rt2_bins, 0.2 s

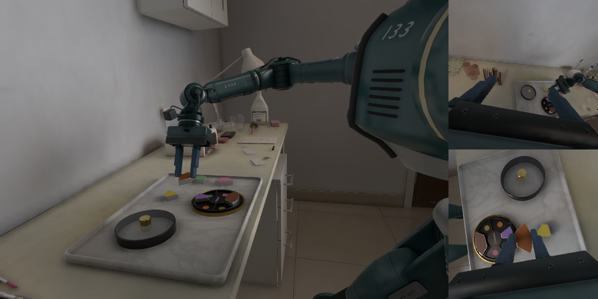R 531 -124 84, 1 45 -89, 100 -2 0, 31. L 381 234 423, 83 -29 -47, -29 -95 8, 110. Base. Camera 243 510 332, 26 -93 -27, -96 -26 -6

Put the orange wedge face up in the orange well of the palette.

0 120 134 128 128 128 158 202 128 128 128 128 128 128 0 128 128 128
